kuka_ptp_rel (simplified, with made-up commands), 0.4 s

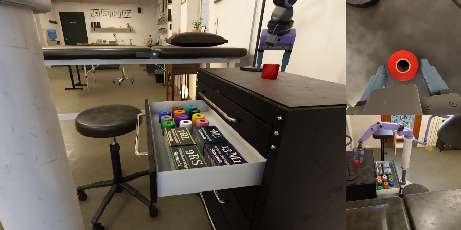R joints 32 -11 72 55 23 34 -49, 679 -243 267, 40 8 -91, 18 -98 0, 66. Camera -71 -355 346, 76 54 -37, 58 -81 0

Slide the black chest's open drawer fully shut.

PTP_REL {A1 10.28, A2 -14.33, A3 -11.89, A4 25.53, A5 10.89, A6 -13.38, A7 -8.91}
